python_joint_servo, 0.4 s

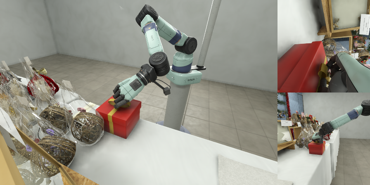R joints -7 64 59 83 -122 61 49, 623 384 101, 53 -41 -74, 69 71 9, 4, tips 17 33 106, 18 60 108, 7 45 62, -10 43 56, -22 42 51. Camera 718 846 426, -33 -80 -50, -93 36 3
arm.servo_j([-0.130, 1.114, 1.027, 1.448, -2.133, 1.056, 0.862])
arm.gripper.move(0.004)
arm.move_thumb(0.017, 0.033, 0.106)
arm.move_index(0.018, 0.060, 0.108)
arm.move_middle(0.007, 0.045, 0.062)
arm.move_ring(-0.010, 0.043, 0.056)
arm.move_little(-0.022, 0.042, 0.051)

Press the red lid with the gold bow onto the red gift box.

arm.servo_j([-0.128, 1.105, 1.029, 1.447, -2.125, 1.055, 0.854])
arm.gripper.move(0.000)
arm.move_thumb(0.018, 0.036, 0.104)
arm.move_index(0.019, 0.053, 0.106)
arm.move_middle(0.007, 0.045, 0.063)
